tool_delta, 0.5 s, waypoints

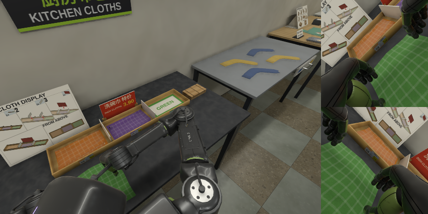R -237 685 344, 0 100 -1, -76 0 65, 46, tips 15 16 124, 21 77 125, 4 77 126, -13 77 121, -28 80 110. L -371 686 241, 0 100 0, 45 0 -90, 46, tips 15 -16 124, 21 -77 126, 4 -77 125, -13 -78 122, -28 -80 110. Base. Camera 764, -1 66 75, 100 2 0

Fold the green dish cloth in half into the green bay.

R500489565498501500499t500500500i500500500m501500500r500499500l500500500 L504511563502500500501t500500500i500500500m500500500l500500500 B500500500
